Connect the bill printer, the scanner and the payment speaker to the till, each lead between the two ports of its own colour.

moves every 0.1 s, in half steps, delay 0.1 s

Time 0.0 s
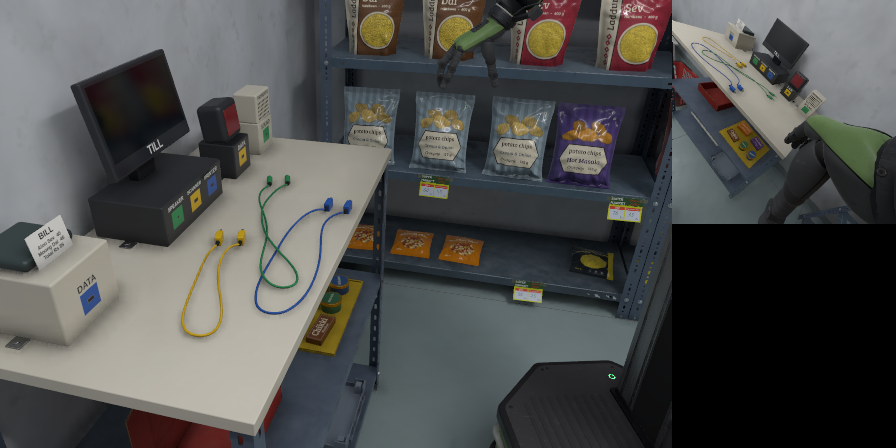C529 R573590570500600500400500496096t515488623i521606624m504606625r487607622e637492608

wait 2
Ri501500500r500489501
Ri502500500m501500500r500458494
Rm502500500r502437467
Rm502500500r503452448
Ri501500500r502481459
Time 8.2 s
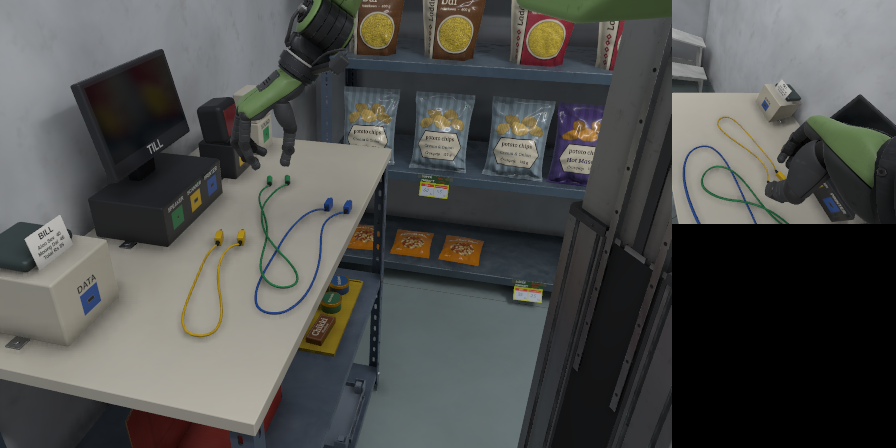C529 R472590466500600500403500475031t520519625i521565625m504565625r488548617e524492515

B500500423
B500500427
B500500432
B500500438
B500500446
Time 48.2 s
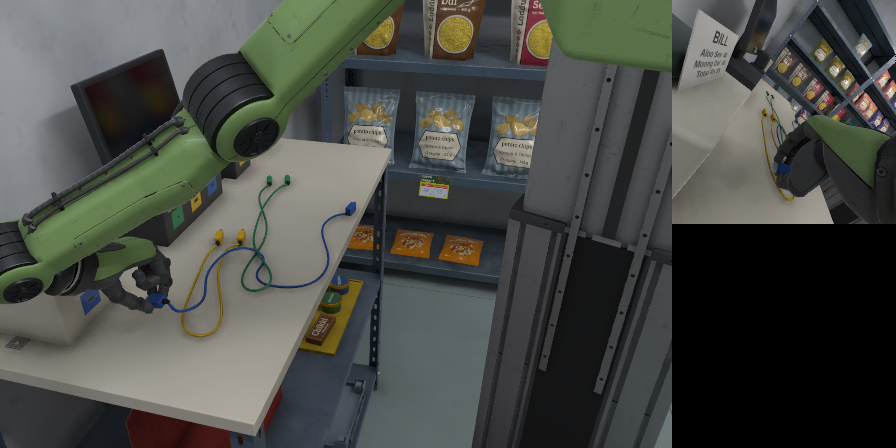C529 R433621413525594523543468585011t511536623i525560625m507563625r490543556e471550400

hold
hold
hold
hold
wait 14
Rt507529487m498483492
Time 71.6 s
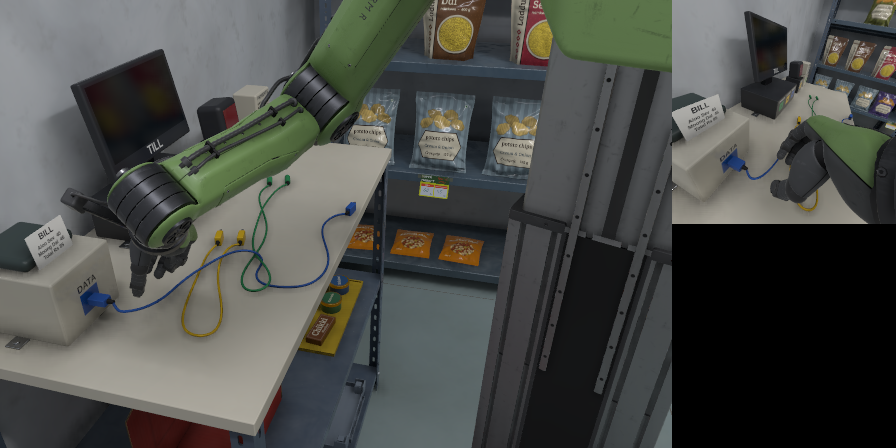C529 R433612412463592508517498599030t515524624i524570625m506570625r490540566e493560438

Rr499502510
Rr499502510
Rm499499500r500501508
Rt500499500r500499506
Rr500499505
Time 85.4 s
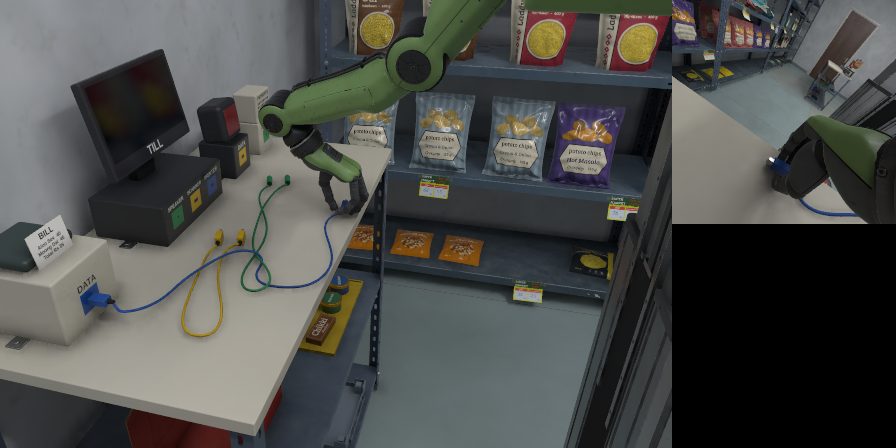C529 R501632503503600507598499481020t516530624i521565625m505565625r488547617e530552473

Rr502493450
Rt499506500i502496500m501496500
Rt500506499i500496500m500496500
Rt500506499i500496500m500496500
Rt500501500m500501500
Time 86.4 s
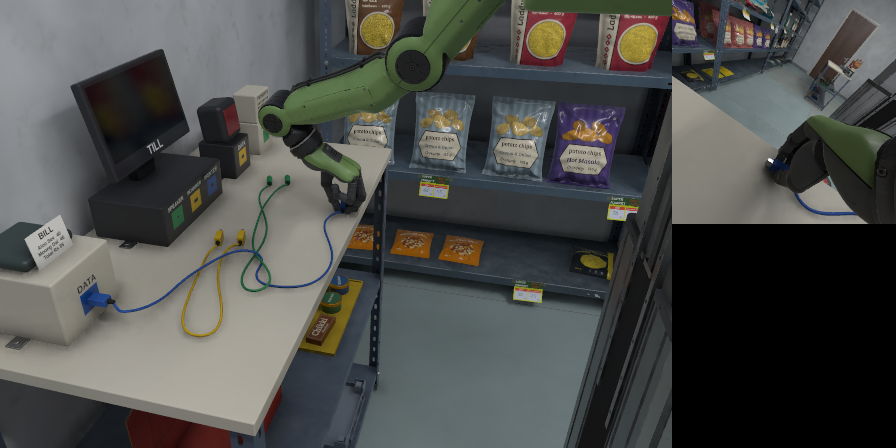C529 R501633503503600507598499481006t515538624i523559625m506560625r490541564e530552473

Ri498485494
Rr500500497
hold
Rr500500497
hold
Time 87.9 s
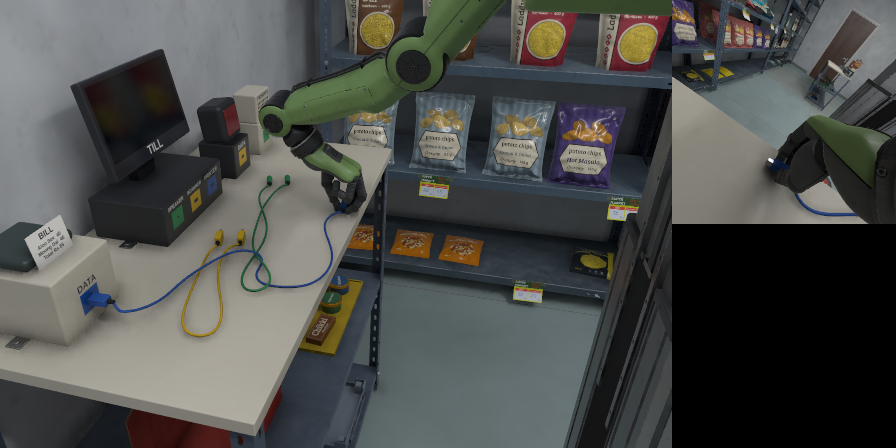C529 R501632503503600507598499481006t515538624i523559625m505560624r490542556e530552473

R479492509498502501500t503528487r500501500
R478498510499502503500
R479506509499504503500
R486508504499502503500
R492506503499502503500
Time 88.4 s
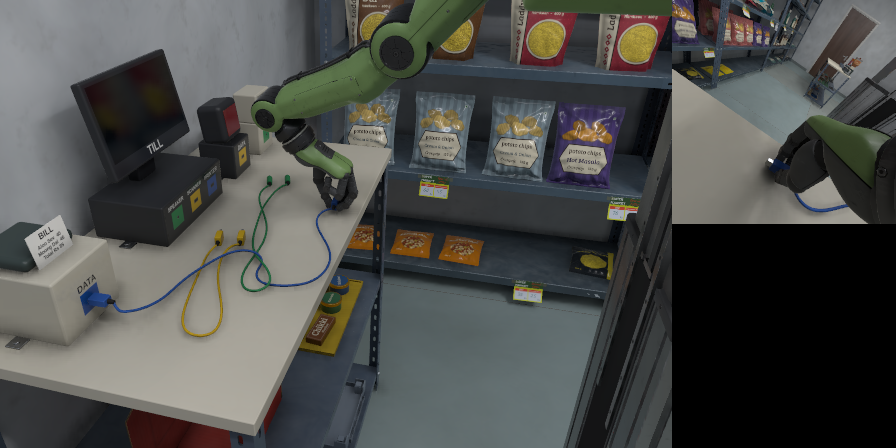C529 R496632505501600506598500479006t515538624i523559625m505560624r490543556e523546475

hold
hold
R500502500
hold
Rt502522491i498489495m500490495
Rt501507498i500496499m500496499
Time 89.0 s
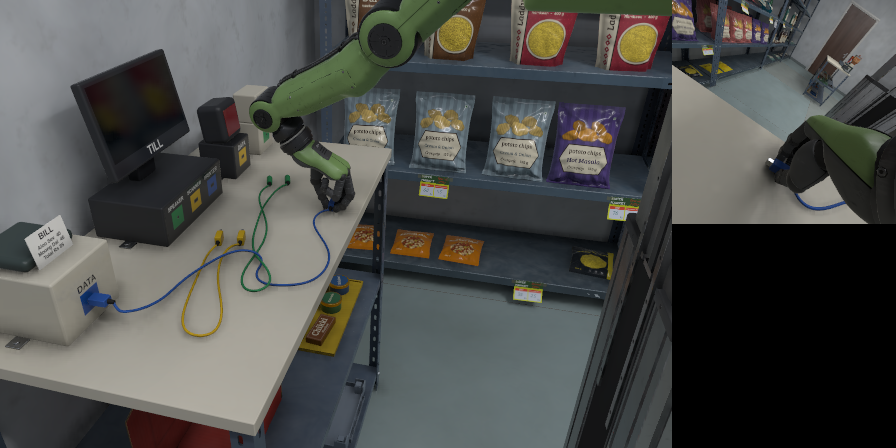C529 R495633506500600506598501478006t515538624i523559625m505560624r490543556e520544476

Rt500499500i500501500m500501500
Rt500498500i500502500m500502500
Rt500498500i500503500m500504500
Rt500496500i500504500m500504500
Rt500487500i500510500m500511501r500498504
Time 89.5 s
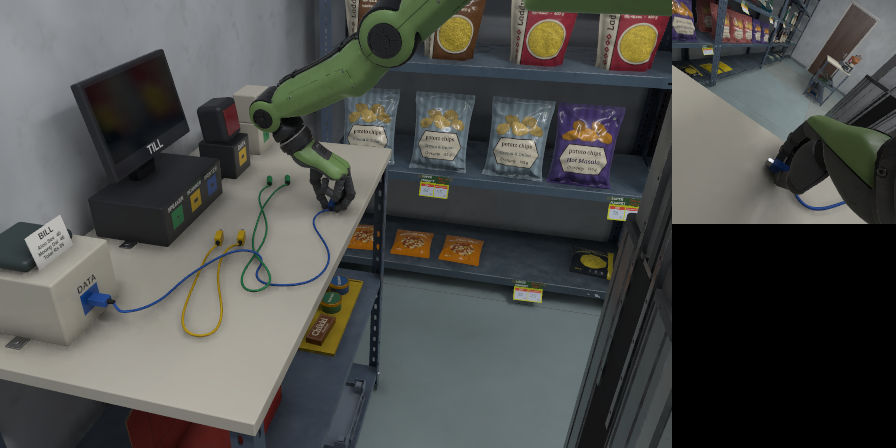C529 R495633506500600506598501478011t515536624i523562625m506562624r490543556e520544476

Rt500485500i500511500m500512501r500499505
Rt500486500i500510500m501511501r500499505
Rt500496500i501503500m501509501r500499505
Rt500502500i501498500r500499504
Ri500495500r500499503
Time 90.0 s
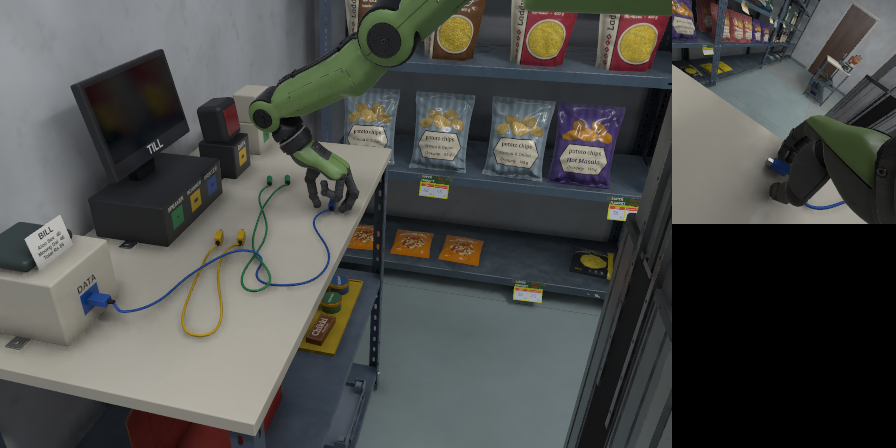C529 R495633506500600506598501478038t515520624i523574625m506573624r490541562e520543476

Rt500503500
R511498498501498497500m500503502
R519492497501496497500m500502502r500500501
R518488498501496497500m500500501
R511488498m500495500
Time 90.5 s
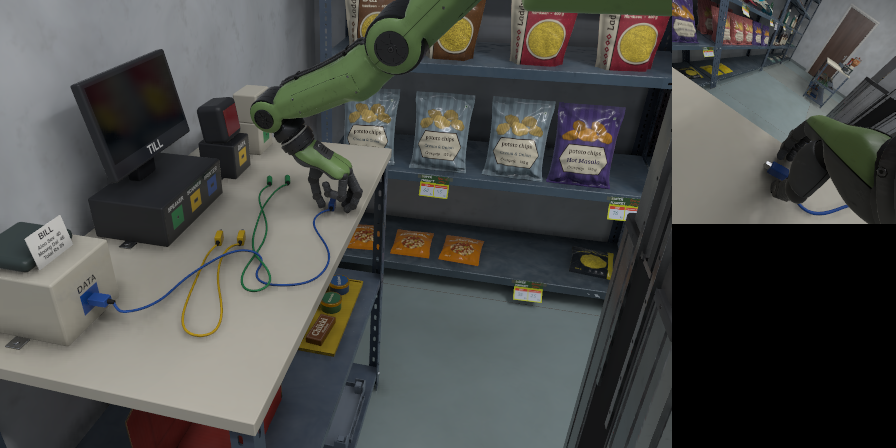C529 R497632505502600506598500479034t515524624i523569625m506577626r490540566e524547475

R506492498502498499500m500493499
R508492497m500494499
R512492499
R513490498502498499500
R513492498
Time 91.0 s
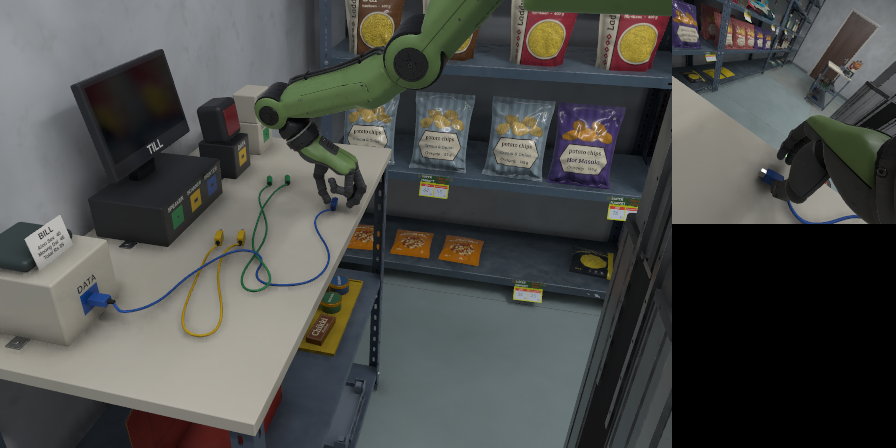C529 R500629505502600507598499481030t515524624i523569625m506570625r490540566e530552474

R513492498502498499500
R513494498
R513498498500498500500
R515500497499498498500
R515502497
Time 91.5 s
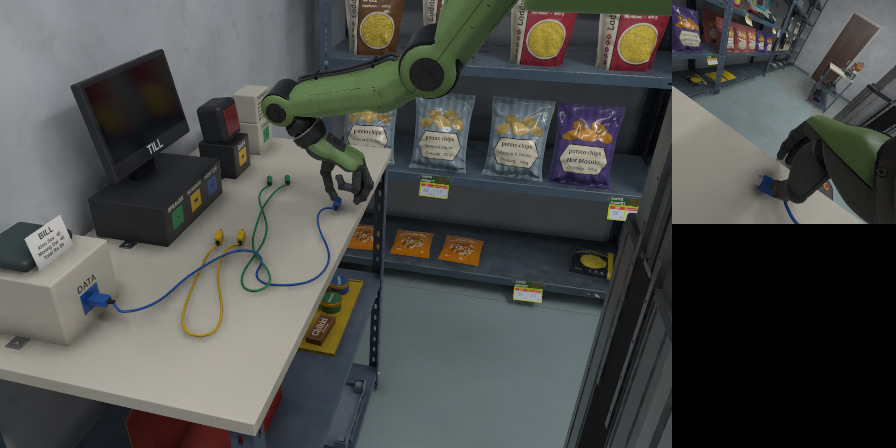C529 R503628505503600508599498483030t515524624i523569625m506570625r490540566e536555473

R511506498500500500500
R509508499
R506506498500500500500
hold
R500492500
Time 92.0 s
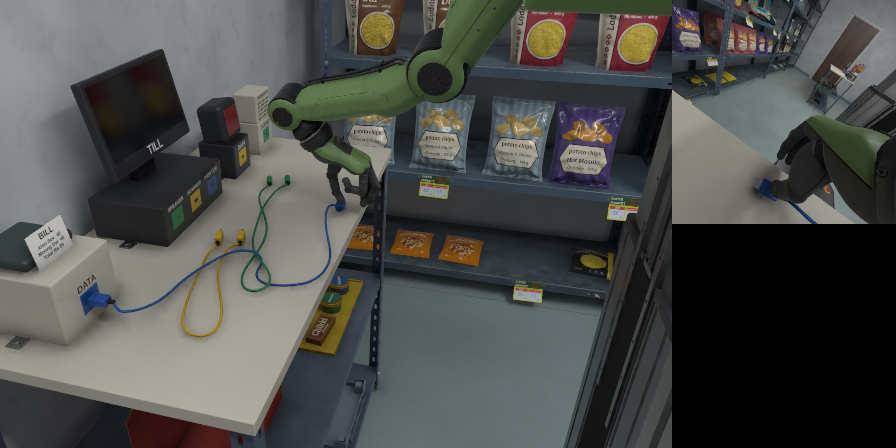C529 R506629504504600508599497484030t515524624i523569625m506570625r490540566e538556473

R492482498
R467482491499502503500
R447488482498506504500
R458494484
hold
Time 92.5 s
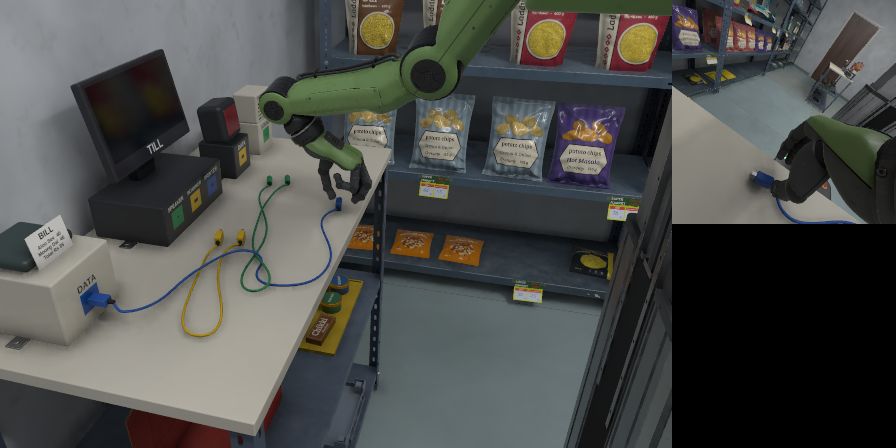C529 R500626502502600507598499482030t515524624i523569625m506570625r490540566e534555472

hold
hold
hold
hold
hold
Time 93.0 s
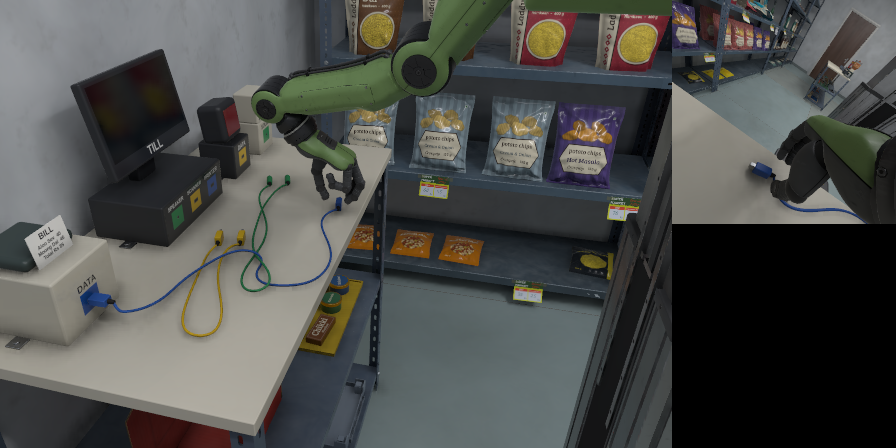C529 R498626502502600507598499481030t515524624i523569625m506570625r490540566e532554472

hold
R500500500
hold
hold
R518504509499496498500
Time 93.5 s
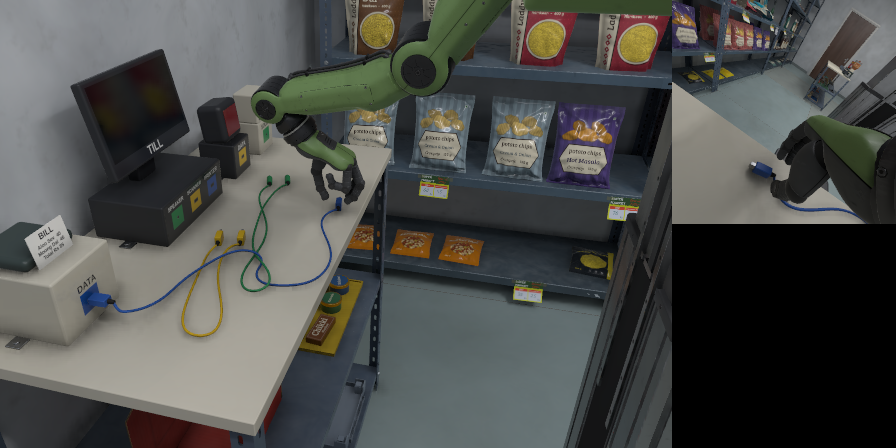C529 R498626502502600507598499481030t515524624i523569625m506570625r490540566e532554472

R537508519499492498500
R539508522502494499500
R528508517502496499500
R516508509
R507508503
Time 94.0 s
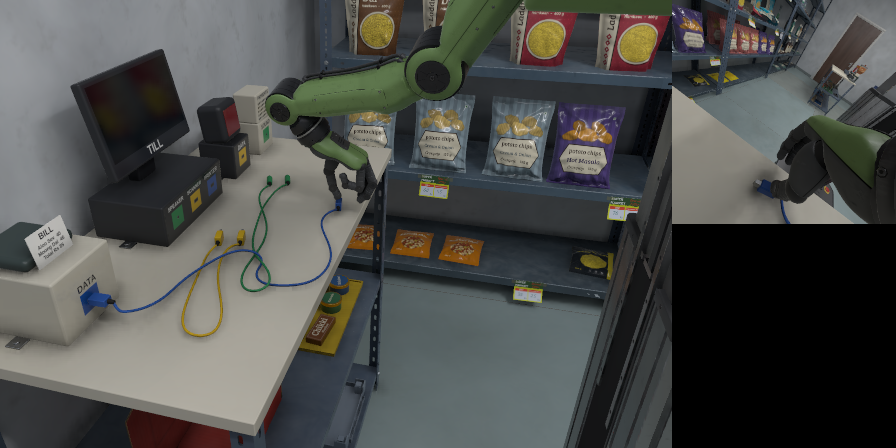C529 R505627506503600507599498485030t515524624i523569625m506570625r490540566e538556473

hold
R502504499
hold
Rt500499501
R503504501
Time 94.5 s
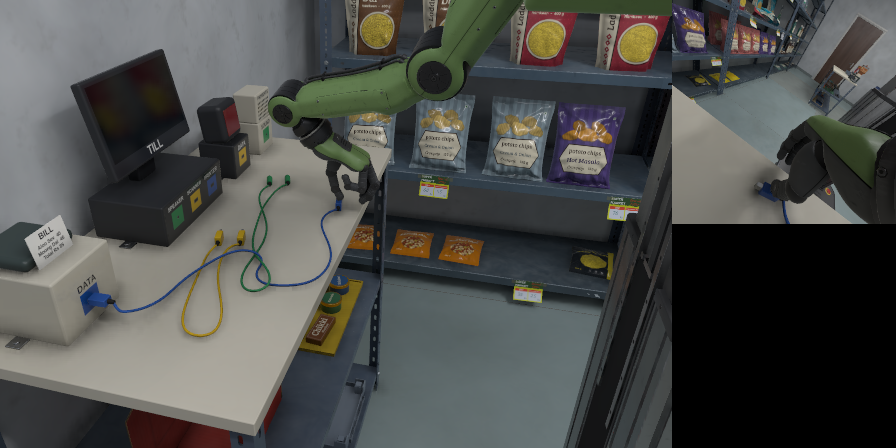C529 R506628506503600507599498486029t515525624i523569625m506570625r490540566e538556474

R504502499
R504498499
R506500501
R506502501t500499500
hold
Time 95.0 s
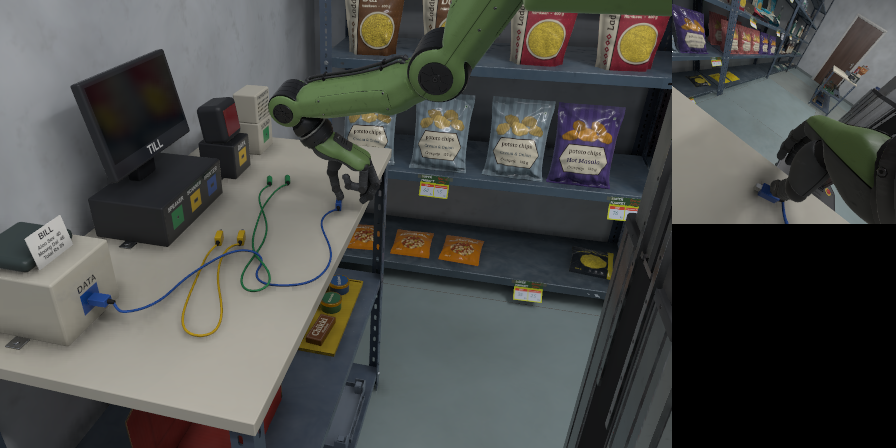C529 R506628506503600508599498486030t515524625i523569625m506570625r490540566e539556474

R504504499t501500500
R509504499
R514504500499498498500
R517506501t500502499
R517508501501500497500
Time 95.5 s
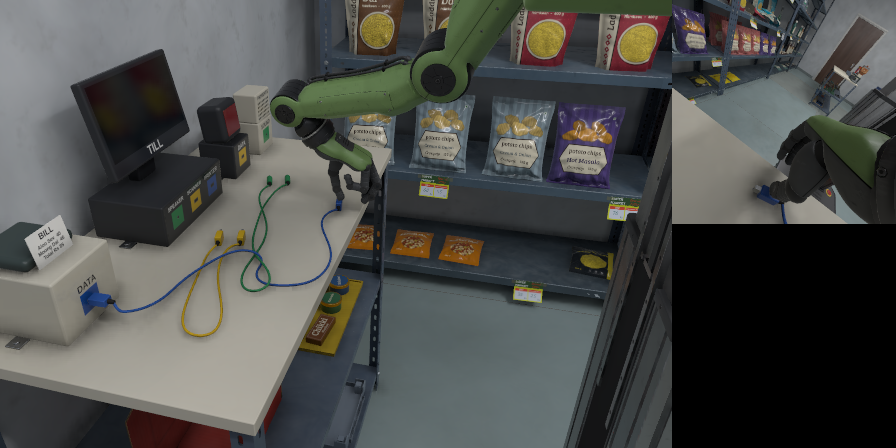C529 R507628506503600508599498487033t515522625i523569625m506570625r490540566e540557473

R516510499t500503499
R513508501
R510504501t500499501
R507500500500498500500
R506494498
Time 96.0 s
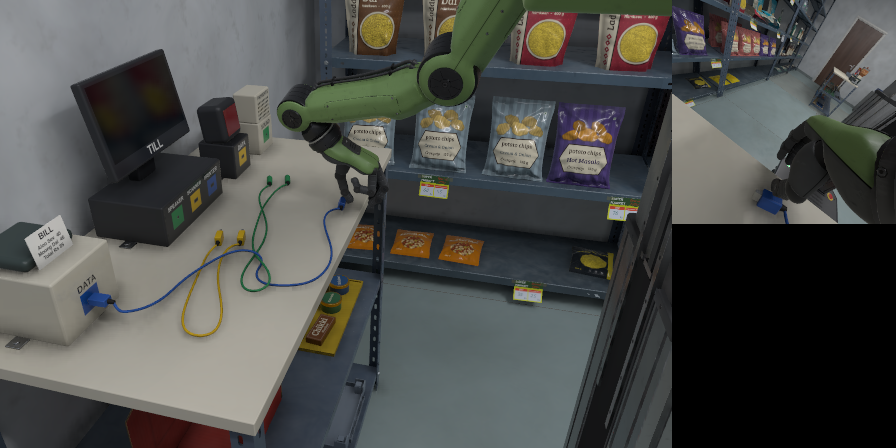C529 R510630506504600508599497487029t515526624i523569625m506570625r490540566e543558473

R498490497t500499500
R466488489498504501500
R436488483497508502500
R446492488497506502500
R477498494
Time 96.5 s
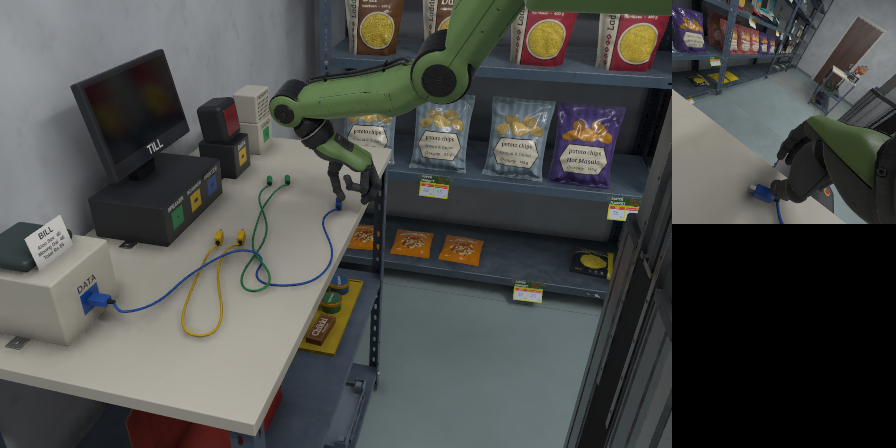C529 R504627504503600507599498485030t515524624i523569625m506570625r490540566e537556473

hold
hold
hold
hold
hold
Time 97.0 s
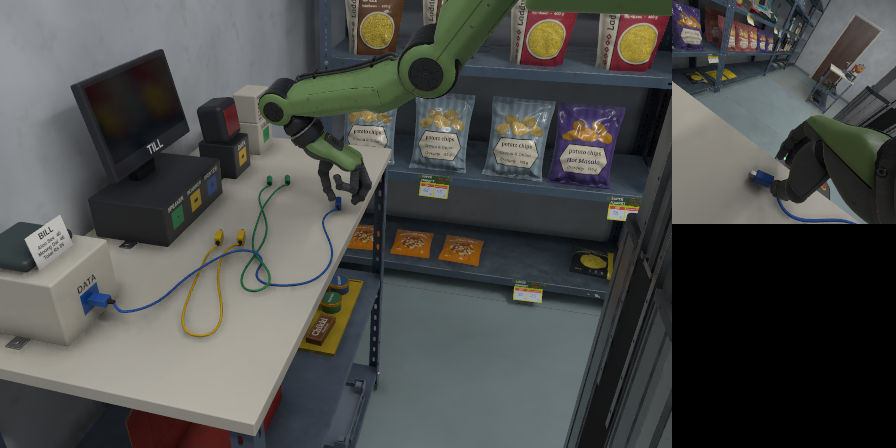C529 R502627503503600506599498484030t515524624i523569625m506570625r490540566e535555472

hold
hold
Rt499496500i498496500m498495500r500499504
Rr500501507
Rm498496500r500501507
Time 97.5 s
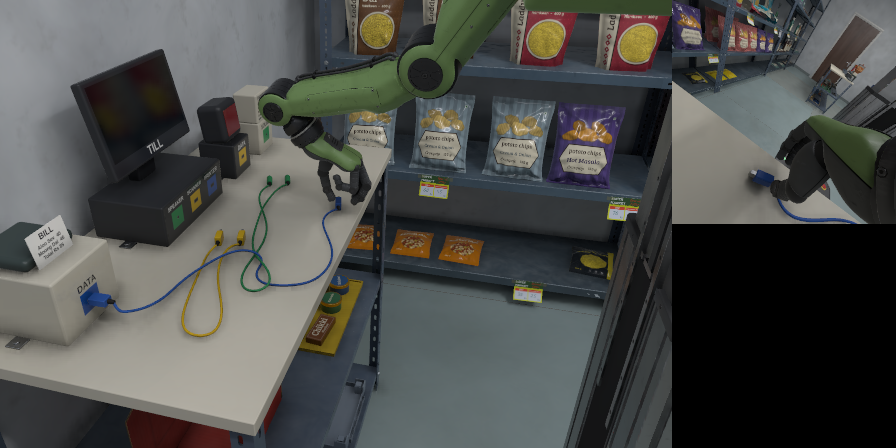C529 R502627503503600506599498484030t515523624i523568625m506569625r490540567e535555472

Rr500502507
Rt500499500r500500505
Rr500500504
Rr500499504
hold
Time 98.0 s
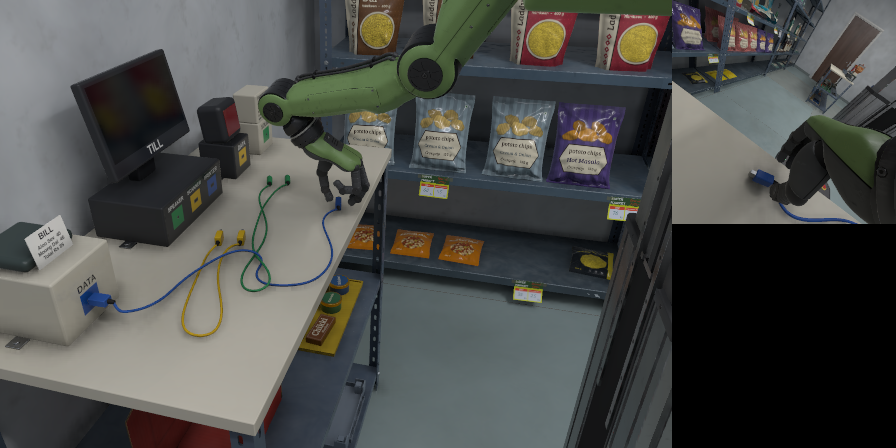C529 R501627503503600506599498484030t514520624i521565625m504565625r490541579e535555472

Rr500499503
Rr500499503
Rr500499503
Rr500499504
Rr501496500
Rr500500504
Rr500501505
hold
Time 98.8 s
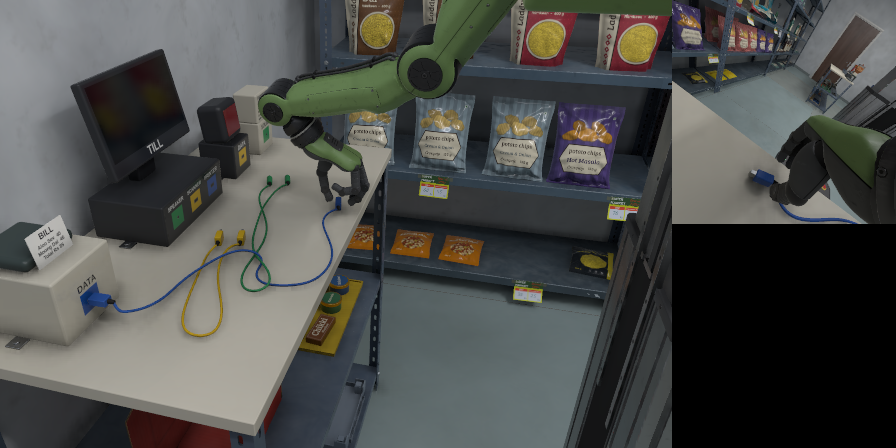C529 R501627503503600506599498484030t514520624i521565625m504565625r490538587e535555472

Rr500500504
Rr500500504
Rr500500504
Rr500500504
Rr500500504
Rr500501504
Rr500501504
Rr500501504
Rr499501504
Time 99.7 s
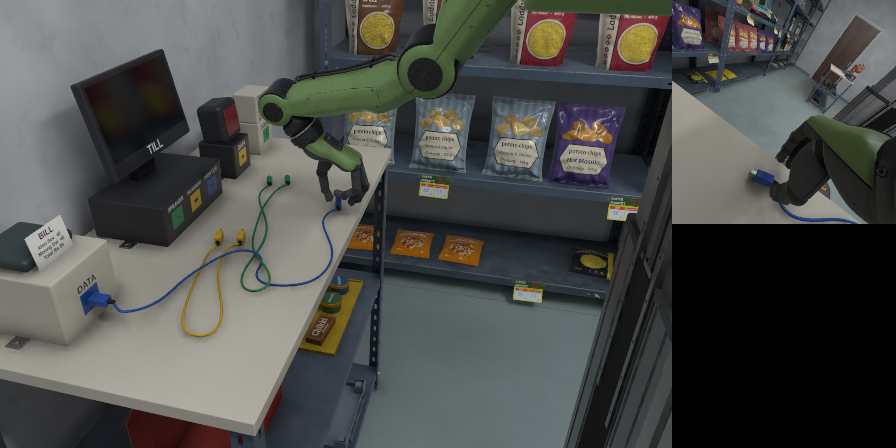C529 R501627503503600506599498484030t514520624i521565625m504565625r490540600e535555472

Rr499501504
Rr500501504
Rr500501504
Rr500502504
Rr500502504
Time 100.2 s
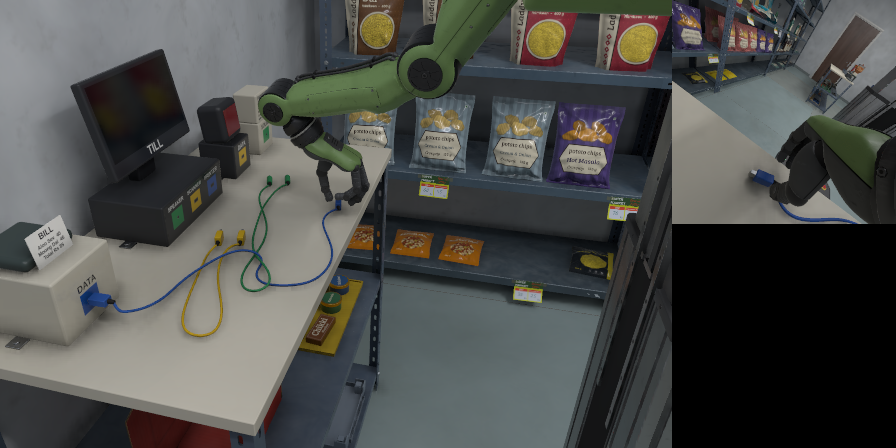C529 R501627503503600506599498484030t514520624i521565625m504565625r489541607e535555472

Rr500502504
Rr500502504
Rr499502503
Rr499503503
Rr499503503
Rr500502503
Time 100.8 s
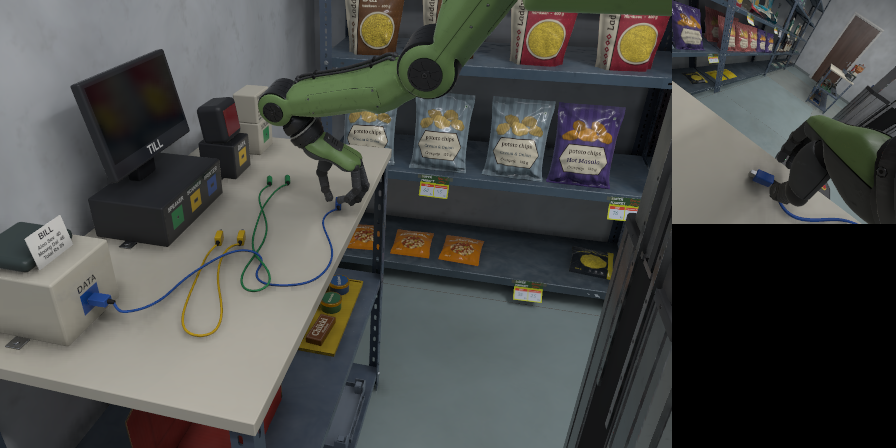C529 R501627503503600506599498484030t514520624i521565625m504565625r489546614e535555472

hold
hold
R505504518499494503500
R511508538496486505500
R513508549496482505500
R510508544496484505500
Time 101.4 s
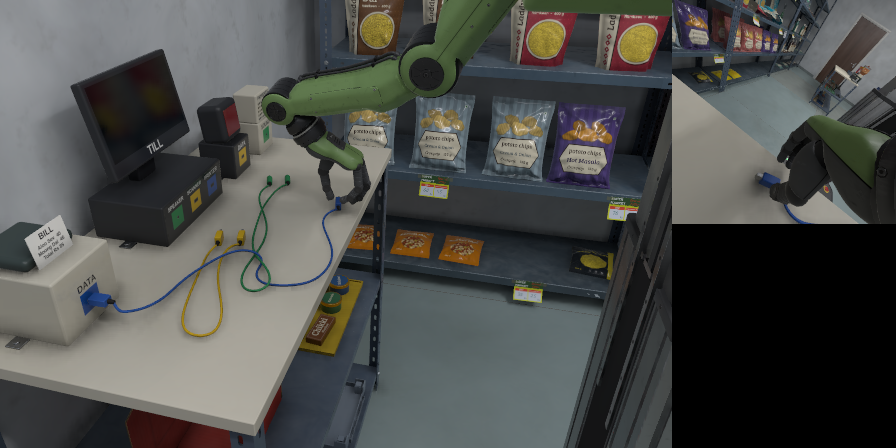C529 R502628507501600505599500489030t514520624i521565625m504565625r489548617e536555474

R506516527498490504500
R501522509
R497516499499500503500
R493506500
R491498501
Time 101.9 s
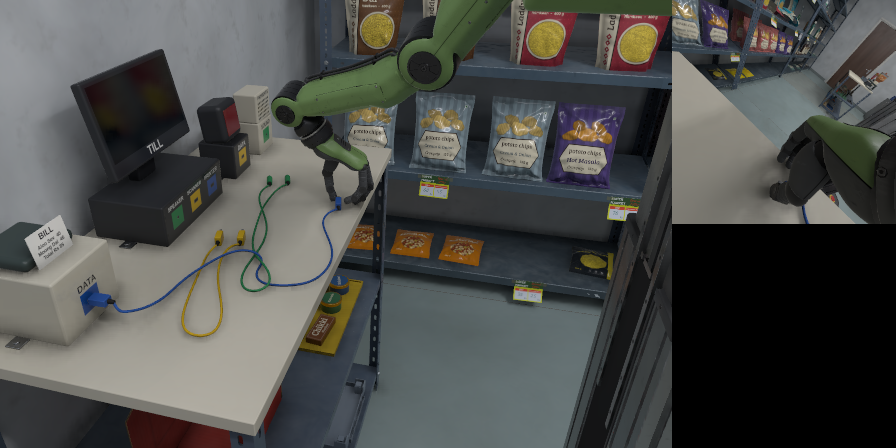C529 R503632513497600503600503497030t514520624i521565625m504565625r489548617e535553477

R490496499
R490494499500502500500
R487492499
R486492500
R486492500498500501500
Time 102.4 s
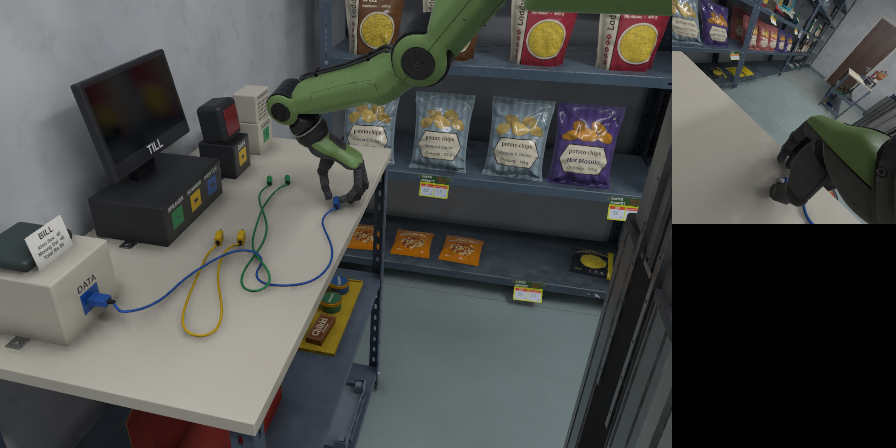C529 R501631513497600502600504495030t514520624i521565625m504565625r489548617e532551478

R486494500
R487496499499502503500
R486500500
R488504501
R488506501499500503500
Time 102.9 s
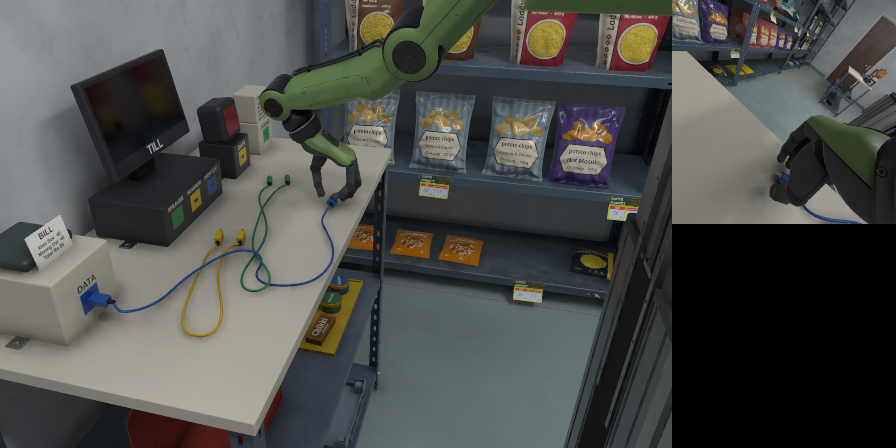C529 R497630513495600502600505494030t514520624i521565625m504565625r489548617e529549478

R490508499499500503500r500501500
R494508499
R500506500r499502501
Rr499504502
Rr499505503
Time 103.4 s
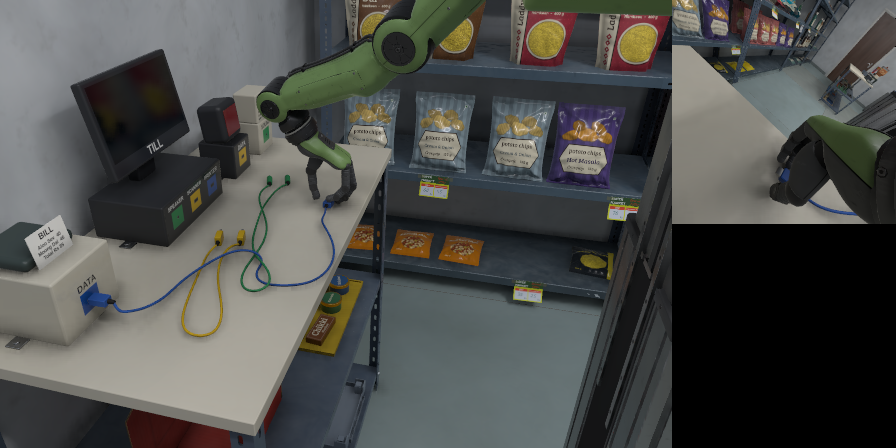C529 R495631513493600501600507494030t514520624i521565625m504565625r489547615e525547478

Rr499505504
Rr500505504
Rr500504503
Rr501503502
hold
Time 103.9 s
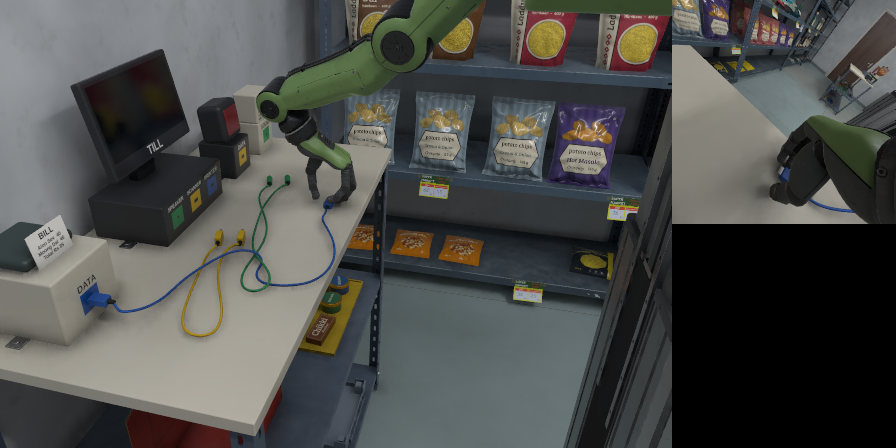C529 R495631513493600501600507494030t514520624i521565625m504565625r488549617e525546478

Rr500502501
Rr499501500
hold
Rt501509500r499500500
Rt502512500r499500500
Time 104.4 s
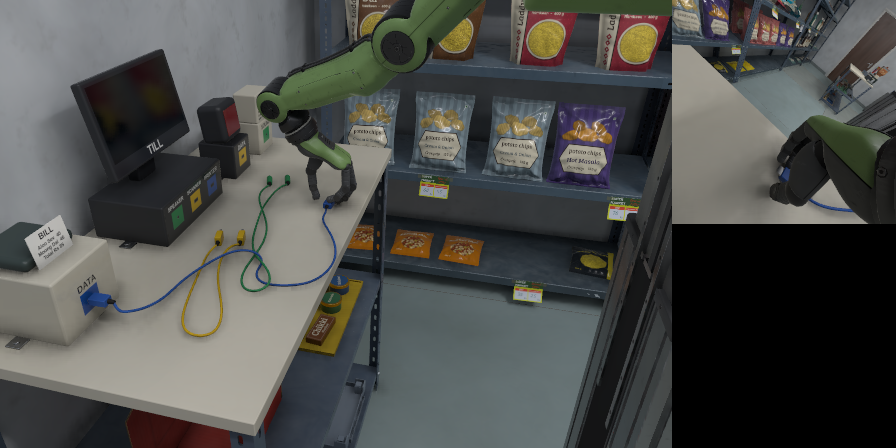C529 R495631513493600501600507494030t514520624i521565625m504565625r489548616e525546478

hold
Rr500501501
Rt500501500r501501501
Rr501502502
Rr501502502
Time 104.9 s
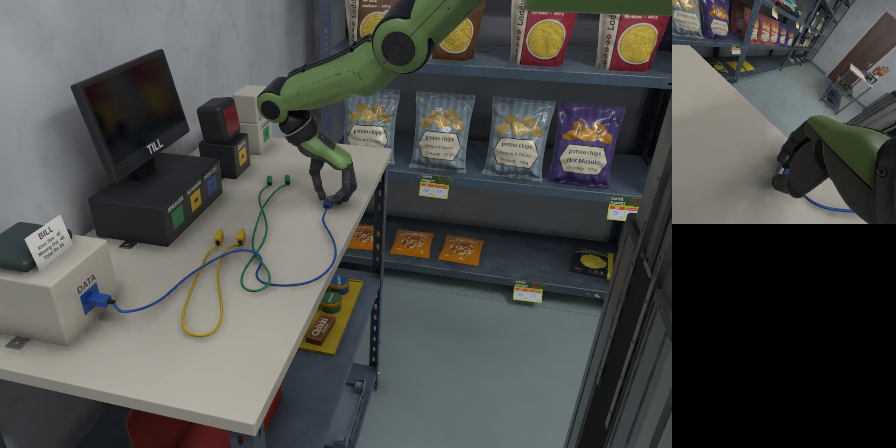C529 R495631513493600501600507494018t516531624i521565625m504565625r488547616e525547478

Rr501503502
Rr500503502
Rr499503501
Rr498503501
hold
Rr498502501
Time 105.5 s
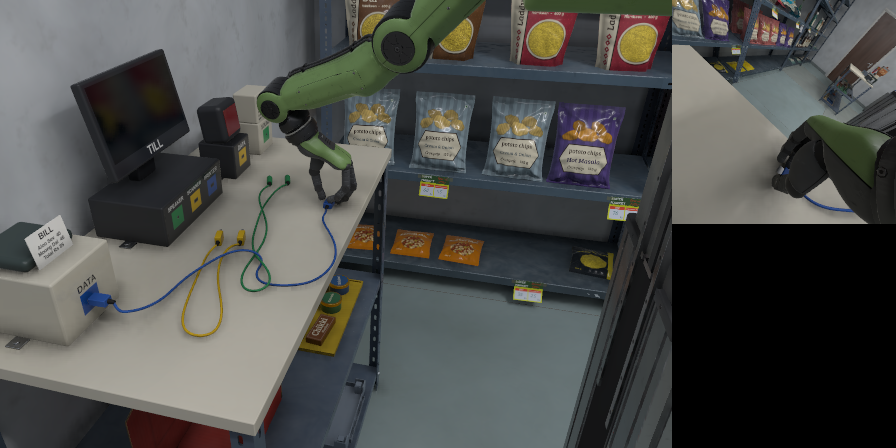C529 R495631513493600501600507494018t516531624i521565625m504565625r489549617e525546478

Rr499501500
Rr500499500
Rr501499500
Rr502498500
Rr501499501
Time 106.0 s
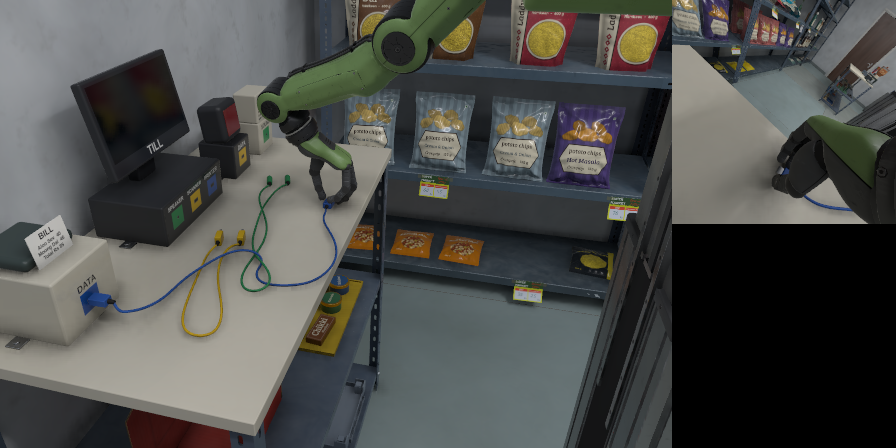C529 R495631513493600501600507494018t516531624i521565625m504565625r488548616e525547478

Rr501500501
Rr500502502
Rr500504501
R500500500r499505501
R500498500r498506501
